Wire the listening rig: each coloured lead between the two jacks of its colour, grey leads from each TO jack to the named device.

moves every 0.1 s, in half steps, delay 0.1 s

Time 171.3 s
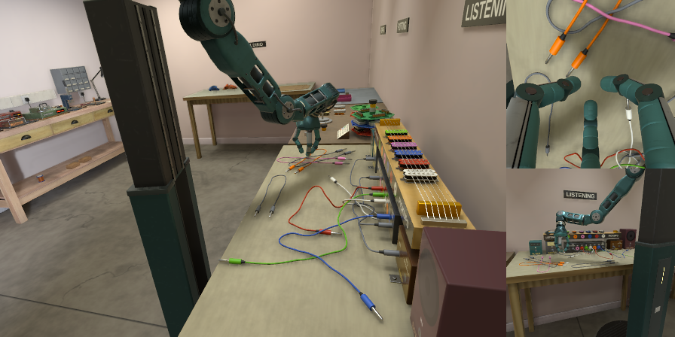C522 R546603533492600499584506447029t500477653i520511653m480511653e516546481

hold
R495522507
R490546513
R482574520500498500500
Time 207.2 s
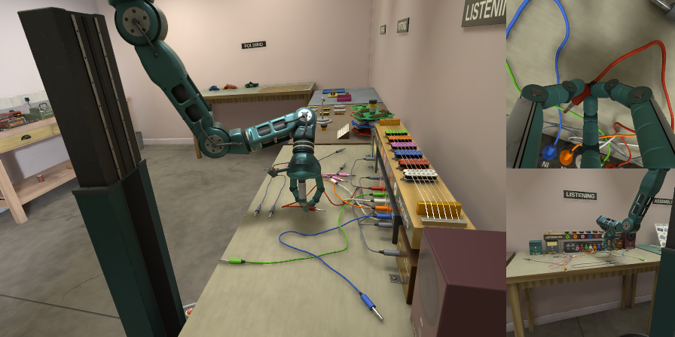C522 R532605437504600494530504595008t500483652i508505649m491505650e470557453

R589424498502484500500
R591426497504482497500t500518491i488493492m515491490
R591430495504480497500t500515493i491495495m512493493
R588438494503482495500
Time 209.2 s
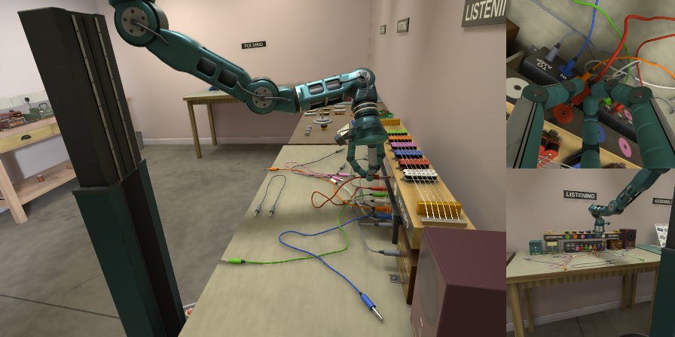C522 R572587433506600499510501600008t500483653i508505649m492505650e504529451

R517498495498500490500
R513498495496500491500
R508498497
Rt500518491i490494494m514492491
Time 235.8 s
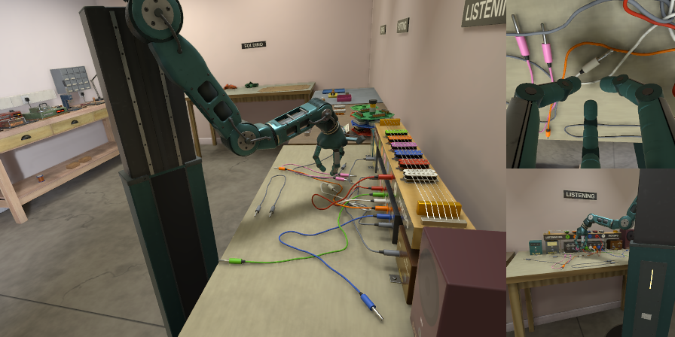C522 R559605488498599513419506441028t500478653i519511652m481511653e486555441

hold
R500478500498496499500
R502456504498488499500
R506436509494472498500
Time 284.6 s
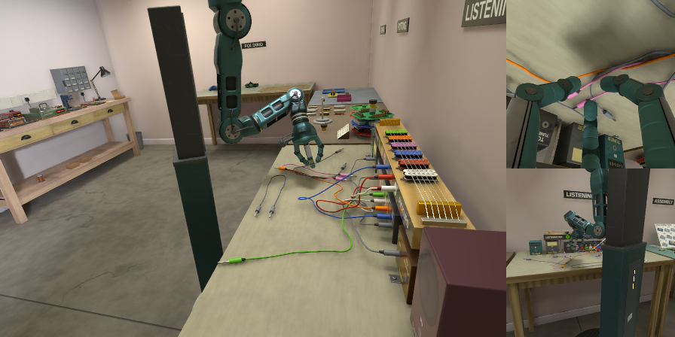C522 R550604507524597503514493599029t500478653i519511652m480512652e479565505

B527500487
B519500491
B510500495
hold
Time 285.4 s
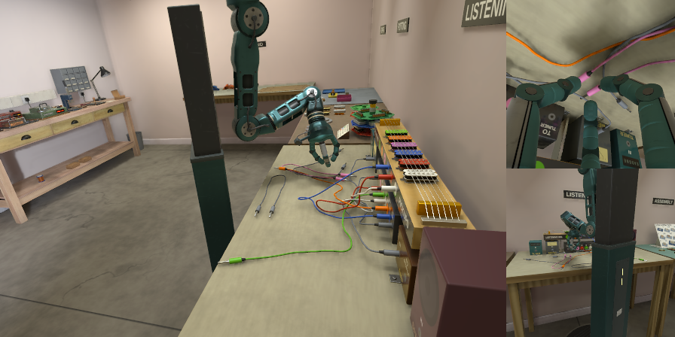C522 R561606506522598501518495598029t500478653i519511652m480512652e492565507

R553580509489510529500
R538570505490510523500
R516546503493508513500
R500522500497504506500
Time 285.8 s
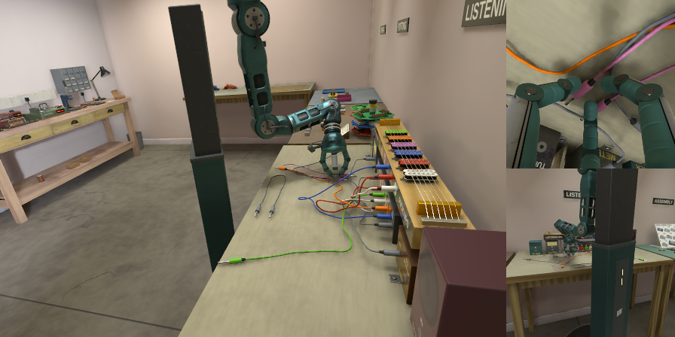C522 R569621507504600494524505597029t500478653i519511652m480512652e507565511

hold
hold
hold
R500500500t500504500i499499501m502499500
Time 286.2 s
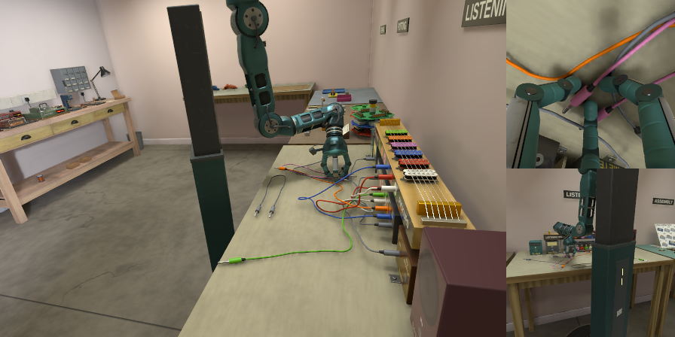C522 R569622507503600493525506597028t500478653i519511652m480512652e508565511

R500498500t500506500i497498501m504498500
R500500500
R500506500t500506500i495497500m504498500
Rt500501500i495497500m504498500
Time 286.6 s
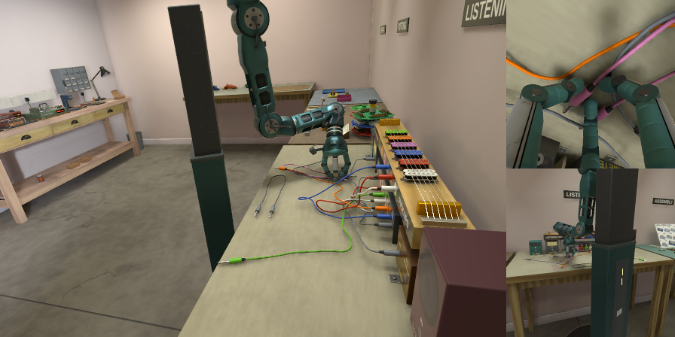C522 R569622507503600493525506597021t500483653i517510653m483510652e508565511

R502508498i495497500m504498500
Ri495497500m500500499
R502508498i495497500m499501500
R502508498t500501499
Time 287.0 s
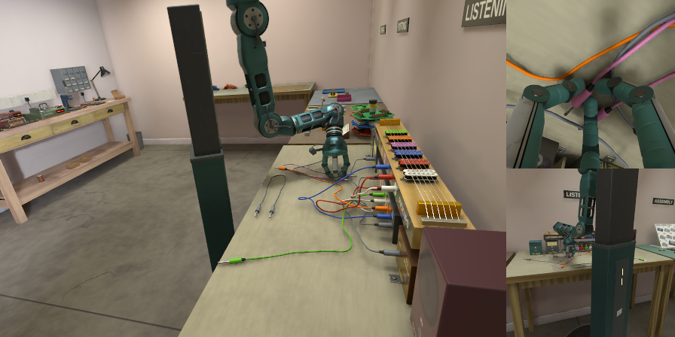C522 R569622507503600493525506597016t500482653i512507652m485509652e508565511

Rt500509496i492496496m509495496
Rt500516492i485491490m519489490
Rt500521489i478487484m525486484
Ri480488485
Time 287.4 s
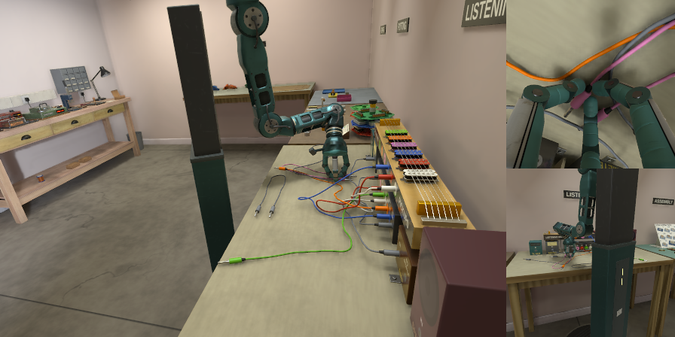C522 R569623507503600493525506597010t500484652i508505650m488507651e508565511

R500504498i483490487m520488486
R496496500500498498500i485491489
R492484501502496496500
R481470508507492493500t500519490i487493491m516491489
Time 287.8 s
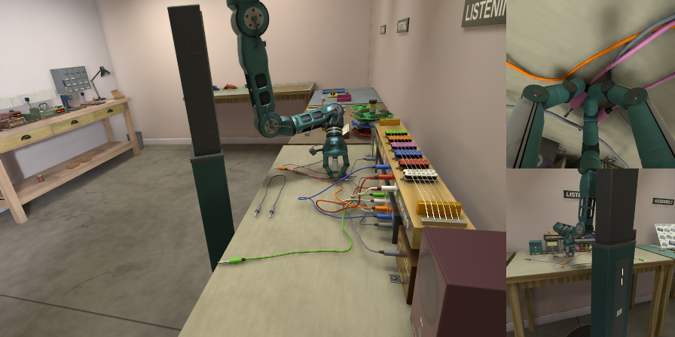C522 R568622507504600493525506597006t500483653i505503648m491505650e506565511

R469456511509486489500t500516493i491495494m512493493
R472434501509482485500
R488414483505482484500t500517492i490494493m513492492
R502410458501486488500t500519490i487493491m516491490
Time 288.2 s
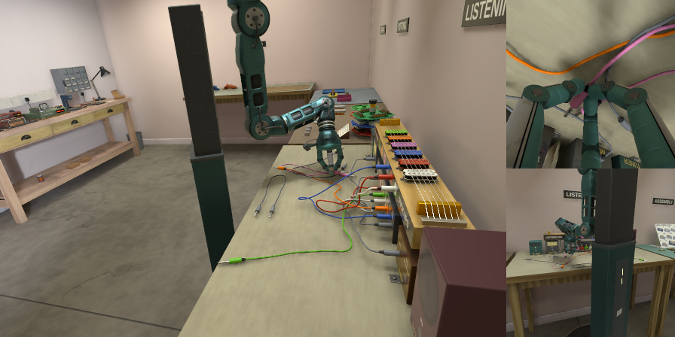C522 R564611508513599500515498599006t500483653i505503649m491505650e496565508

R510416437495492493500t500521489i485491489m518490488
R512420429492494497500t500522488i484491488m519489487
R514424429490496497500
R523452426492502501500
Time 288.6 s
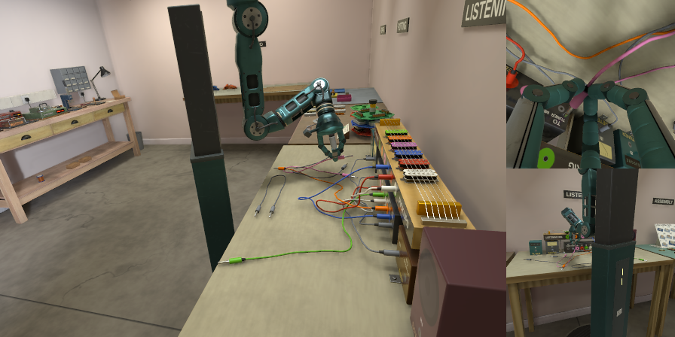C522 R566593496518598498508500600005t500483653i505503649m491505650e499565509

R529488426493508505500
R529538444499508512500
R527576468501504512500
R523594486503500510500
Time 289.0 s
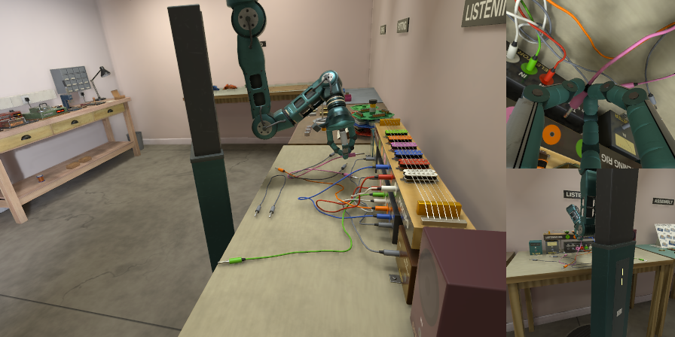C522 R571594483512599495512503599005t500483653i504503649m491505650e507565509

R519590494503500506500
R514572497
R510552497502500502500
R506528499
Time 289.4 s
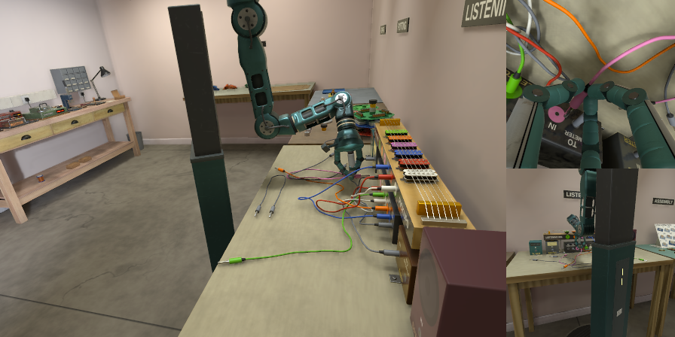C522 R575611481508600497512502599005t500483653i504502649m491505650e508565508

Rt500520490i487493491m516491489
Rt500517492i491495494m512493492
hold
hold
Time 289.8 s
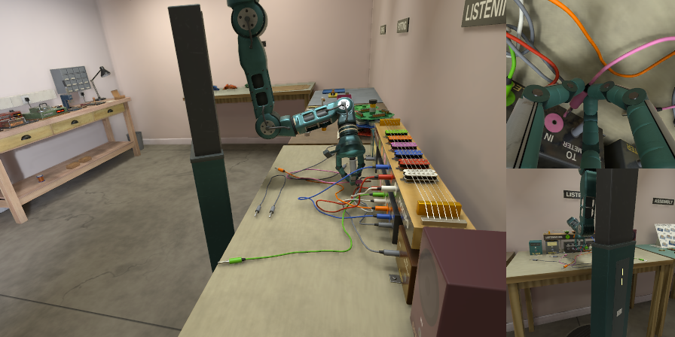C522 R575613481507600498512501599005t500483653i504503649m491505650e508565508

hold
R506482499500504500500
R514468497502506500500
R520474496502508502500
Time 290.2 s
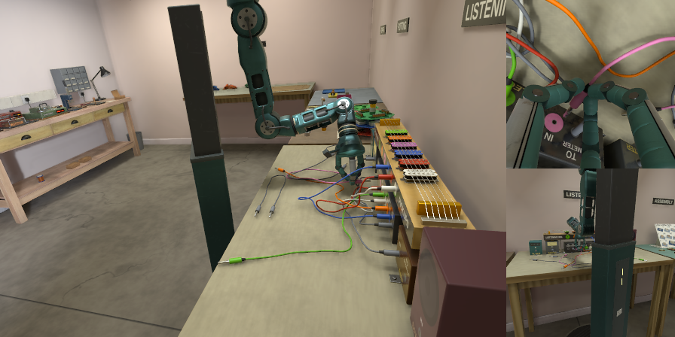C522 R576611481507600498514501599006t500482653i505503649m491505650e510565508

R522496496502510504500
R522520496502508504500
R525532494500506502500
R525524492
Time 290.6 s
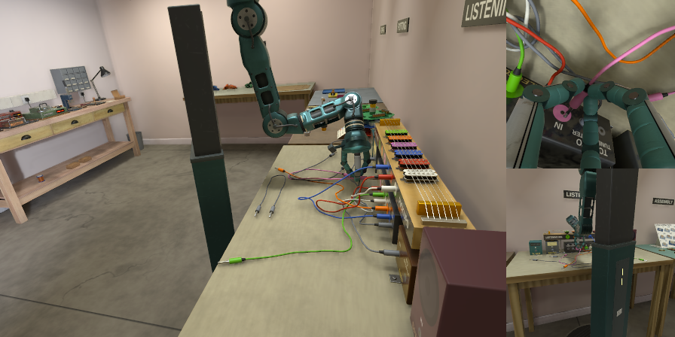C522 R580612480505600499519500598006t500482653i505503649m491505650e517564507

R525510492
R525500492500500500500
R523498494502500502500
R514498495
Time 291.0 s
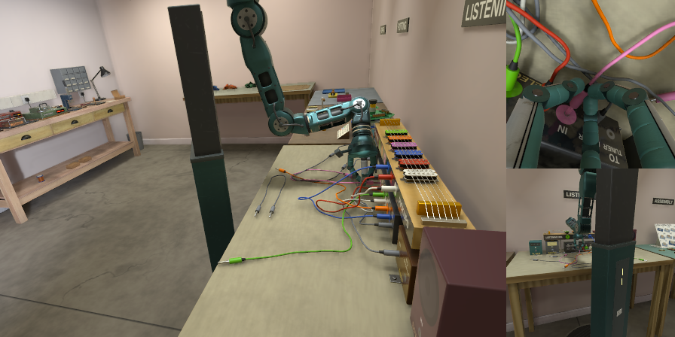C522 R585614479504600499520500598006t500482653i505503649m491505650e522563506

Rt500518491i489494492m513492491
R504498498t500520490i487493491m516491490
Rt500522489i485491489m518490488
Rt500523488i484491488m519489487
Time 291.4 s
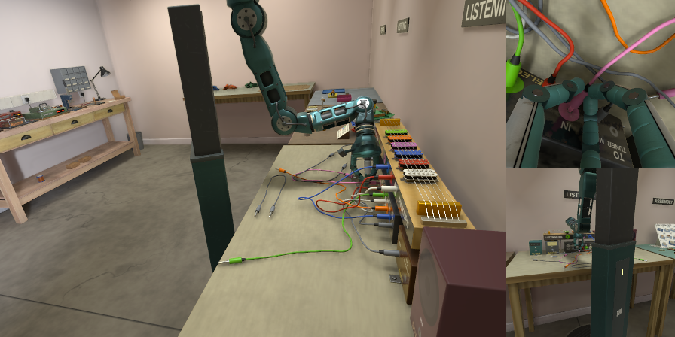C522 R586614478503600499520500598005t500483653i504503649m491505650e523562506

Rt500517491i488493491m514492490
R500500500t500506497i496498497m505497497
R498500500t500499500i501500500m499500500
R498500502500500498500t500499500i501501500m499501500
R498500502498500496500t500499500i502501500m498501500
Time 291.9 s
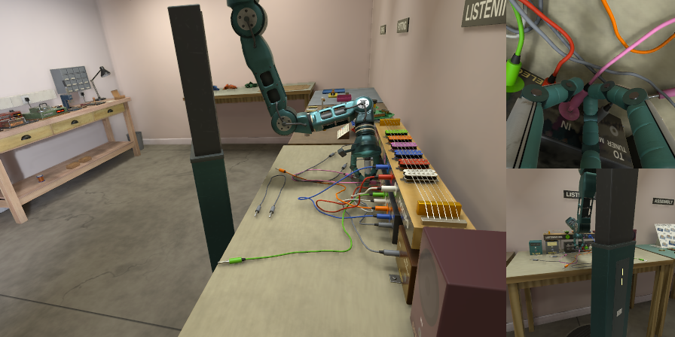C522 R586614478504600499520500598008t500480654i505503649m490506651e522562506

R498500502493496487500t500498500i503502500m498501500
R498500500490494481500t500497499i503502500m497502500
R498502502490494479500
R498504502490496479500t500500499i504502501
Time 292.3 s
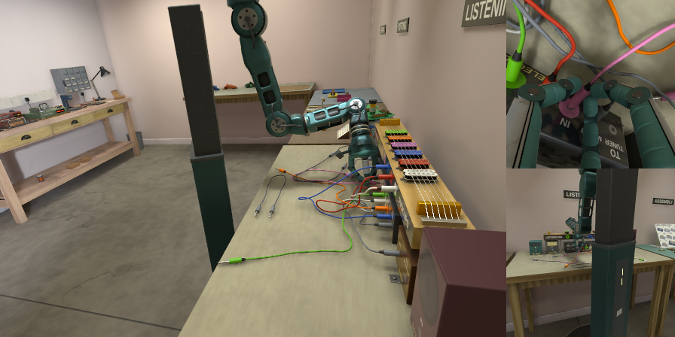C522 R586614478515599494517503598014t500478653i508505649m487507650e515564507

R498504502490496481500t500502500i506503502m498501501
R500504500490494481500i506504503m497502502
R500504500492494481500i506503503
R500506502492494481500i505503502
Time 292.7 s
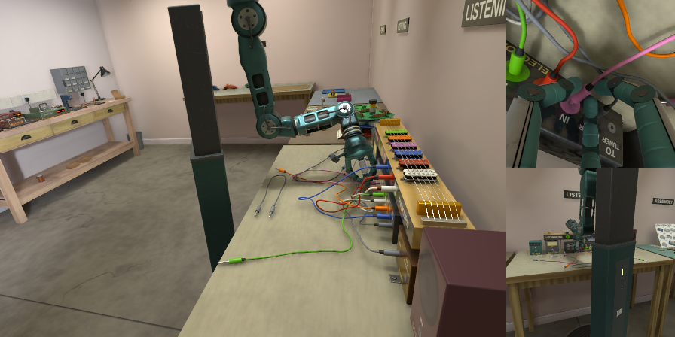C522 R587614478529595488514508599020t500479653i514508651m485509652e507565509

R498506502492496481500m498501500
R498506500491496483500i504502501
R498504500495498489500
R500502500496498496500i504502501
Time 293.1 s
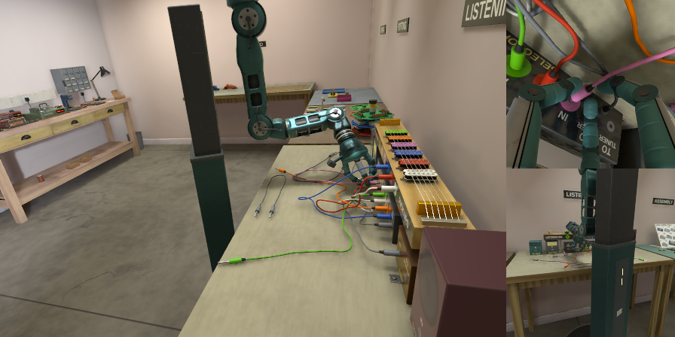C522 R587615479540590484513512598023t500479653i516509652m483510652e500565509

hold
hold
R500502500500502502500t500504499i500500501m502499500
R500500500500504502500t500506500i498499501m504498501
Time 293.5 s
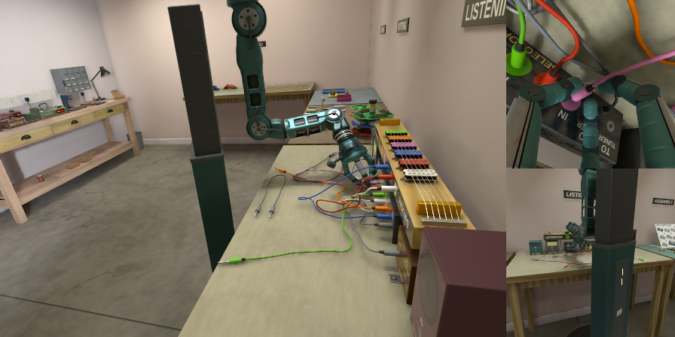C522 R587615479540590484513512598023t500480653i516509652m483510652e500565509

Rt500504500i497498501
Rt500500499i497498500m504498500
Rt500499499i496498500m505497499
Ri496498500m505497499
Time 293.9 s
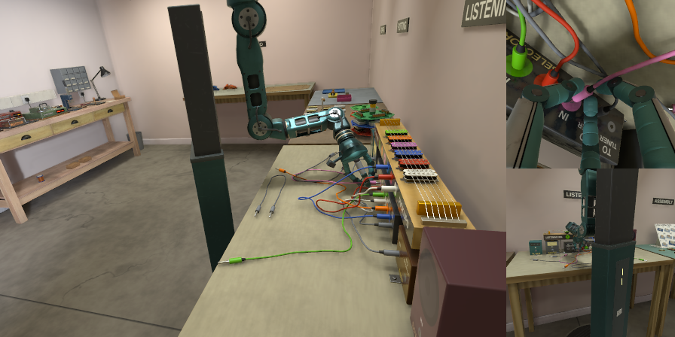C522 R587615479539590483514512598016t500481653i513507652m487507653e501565509

Ri496498500m501500500
Ri496498500
R504500500502498502500t500506498i494497497m507496497
R508498499503496506500t500515493i484491489m518490489
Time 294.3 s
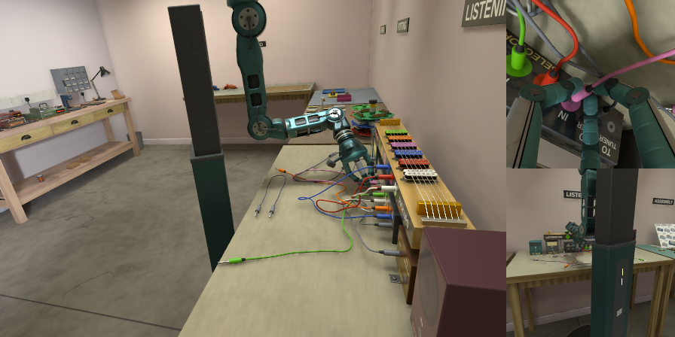C522 R587615479539591484514512598013t500481653i510506653m489506653e501565509

R514498497t500523488i475485480m527484480
R520500496t500525486i474485478m527484478
R523500494i475486480m526485480
R527500494
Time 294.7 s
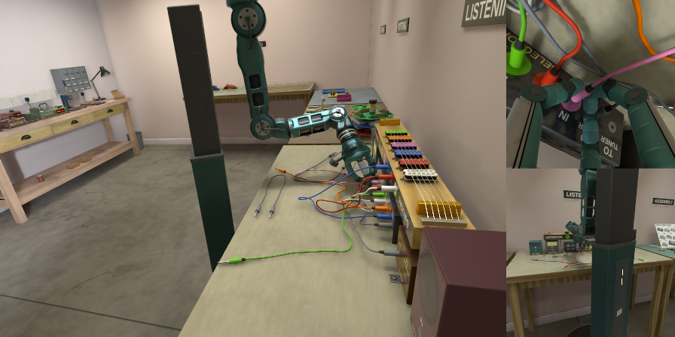C522 R588615478536592485512511599007t500482652i507504650m493504650e504565509

R527498494
hold
hold
hold
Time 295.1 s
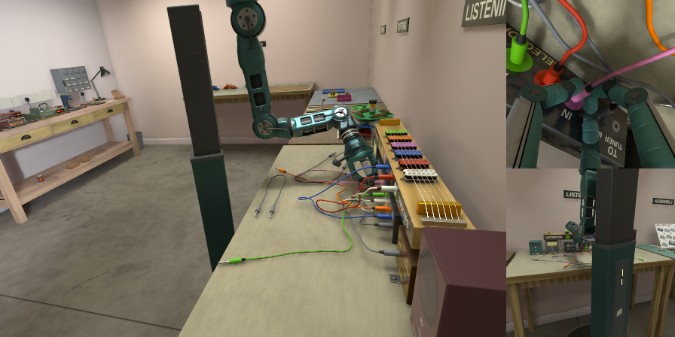C522 R590615478536592485512511599007t500482652i507504650m493504650e506565509

R516498497
R521500494
R521500494
hold
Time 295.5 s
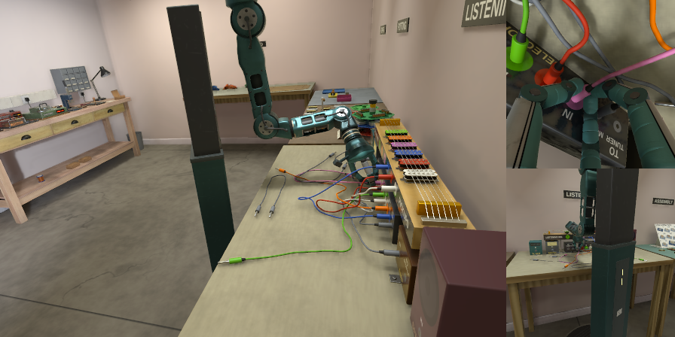C522 R591615477536592485512511599007t500482652i507504650m493504650e507565509

hold
R508498499500500498500t500522488i478488483m522487483
R500498500t500512494i491495493m509495493
R498496502t500500499i506504500m494504500
R496488504t500496500i512507502m488507502
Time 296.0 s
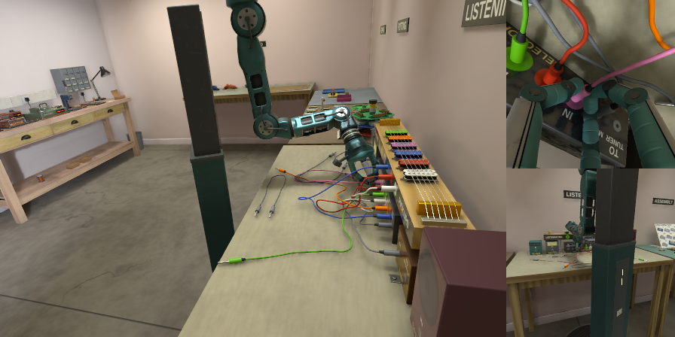C522 R590615478536592485513511599008t500481652i507504650m492505650e506565509

R492464503i513508502m487507502
R488440505t500497500i512507502m491505502
R486422505t500499500i504502501m497502501
R486410505
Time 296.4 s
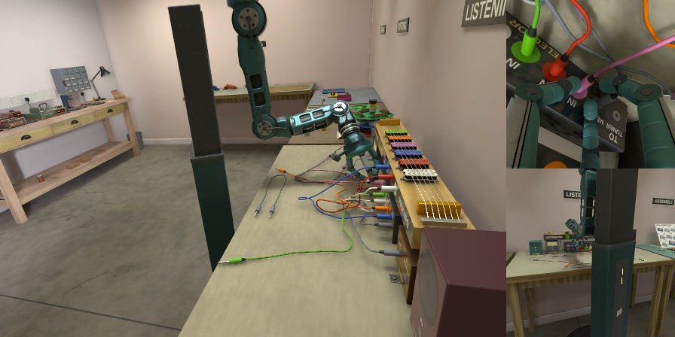C522 R589607478537592485512511599030t500477652i521512652m480511652e505565509

R488406505i498499500
R483406507
R464418517506506501500
R445440531514514499500
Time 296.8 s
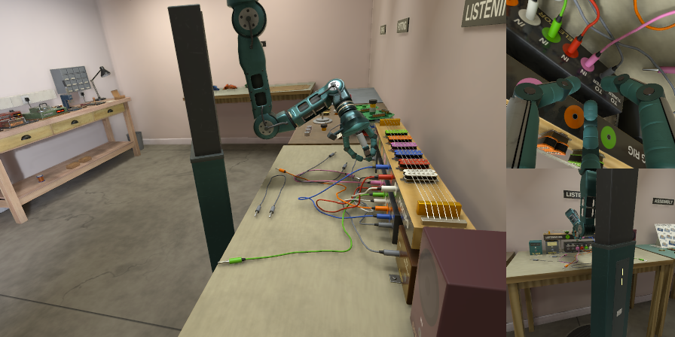C522 R585587480537592485513511599029t500477652i520511652m480511653e507565509

R435498552530526497500
R434558566545538494500
R440596569551544497500
R448600562546540500500
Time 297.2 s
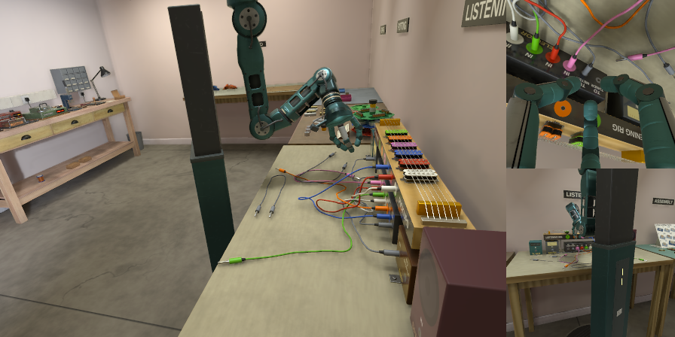C522 R572590491538592499533487594029t500477652i520511652m480511653e496565509

R459576549538532501500
R471546535528524501500
R484520519
R493506505506504501500
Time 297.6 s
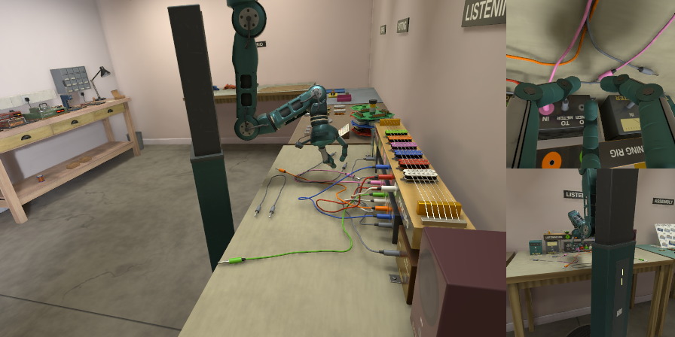C522 R565604501539591513551466579029t500477652i520511652m480511653e488565510

hold
hold
hold
hold
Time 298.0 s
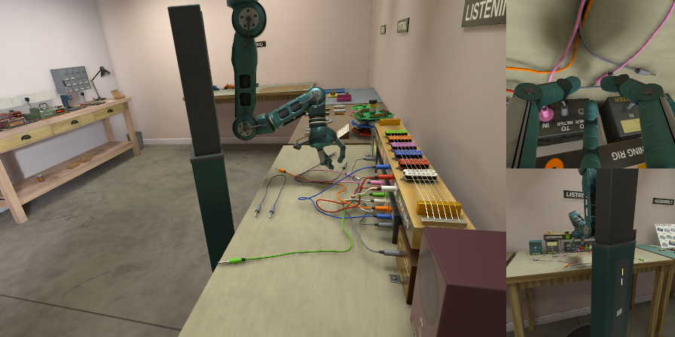C522 R564604501539591514552465578029t500477652i520511652m480511653e488565510

B498500505
B489500518
R500500502 B477499537
R496498502 B467498554
B462498563
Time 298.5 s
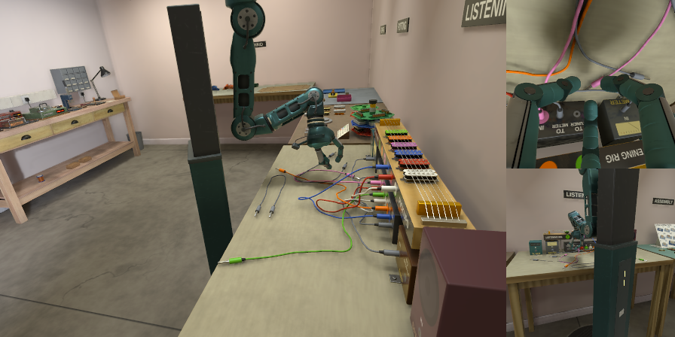C522 R560605506538591517547466582029t500477652i520511652m480511653e480565509

B461498563
B464498556
B473499543
B485499523
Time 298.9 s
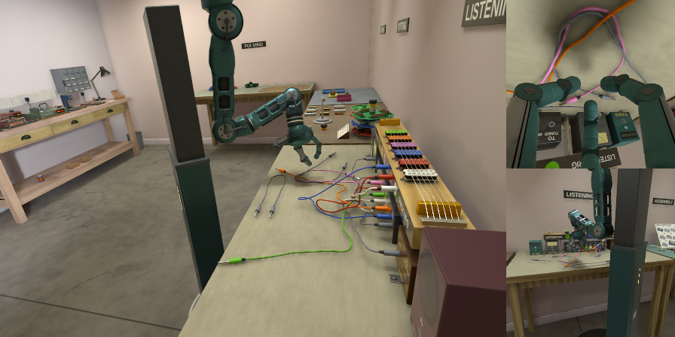C522 R542604515535591523532465588029t500477652i520511652m480511653e465565505

R506502500499500502500
hold
R506502502
hold
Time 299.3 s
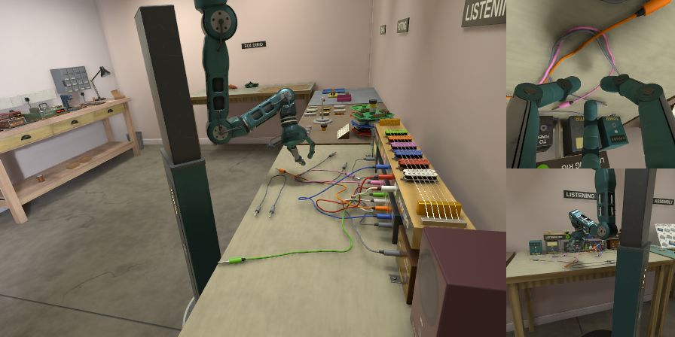C522 R540604517534591524530466589029t500477652i520511652m480511653e464565505

hold
R501498498
R523500502500498500500
R554500505499496502500
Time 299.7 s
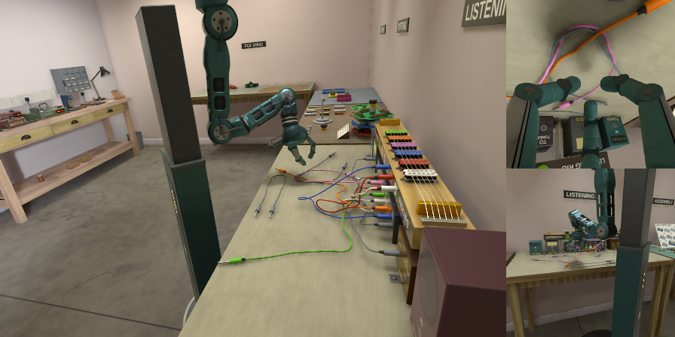C522 R541604516534591524530466589029t500477652i520511652m480511653e466565505

R596500510499492504500
R627498513495486509500
R638498513487472523500
R630498512481458535500
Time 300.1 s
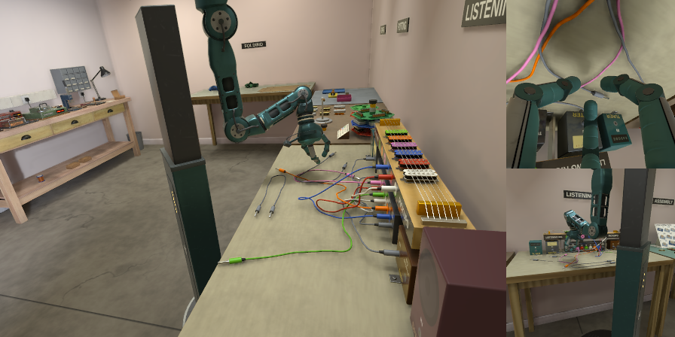C522 R561604518527593524524469592029t500477652i520511652m480511653e493564511

R603498510481460544500
R573498510485470546500
R551498506489488543500
R541500504491506535500
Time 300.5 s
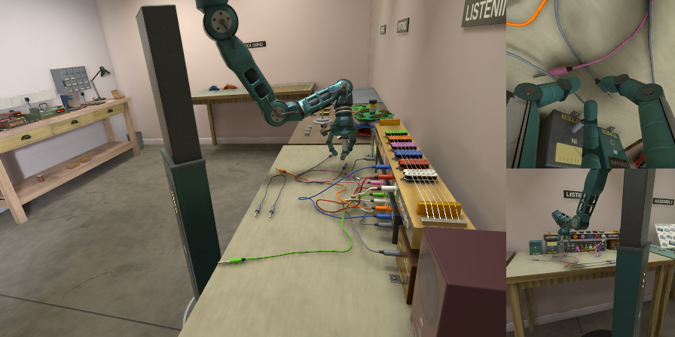C522 R580604520492598516507485599029t500477652i520511652m480511653e524550517

R533500504490524526500
R526500503487540517500
R522498504484548509500
R515498501482546502500
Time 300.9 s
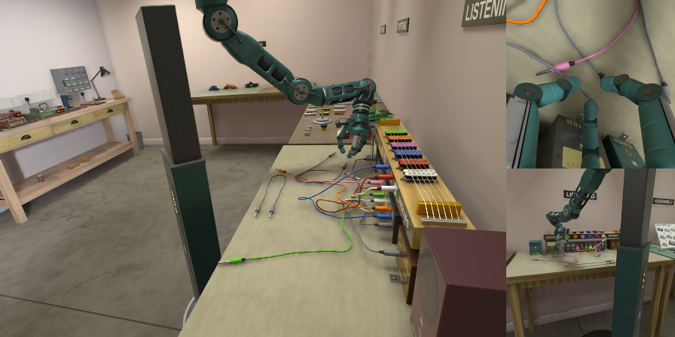C522 R586604521478597512528495596029t500477652i520511652m480511653e542533520

R508498501485536499500
R502500501492520499500
hold
hold
